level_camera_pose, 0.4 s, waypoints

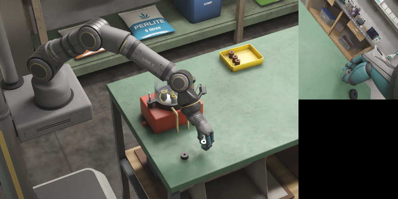R 119 1135 1104, 1 100 0, 52 0 -86, 10, tips 13 28 104, 20 50 105, 6 52 106. Base. Camera 1173, -3 65 76, 100 5 0
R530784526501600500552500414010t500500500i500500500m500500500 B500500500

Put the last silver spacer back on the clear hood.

R515763539500600500548500412000t501511497i499495499m500495498
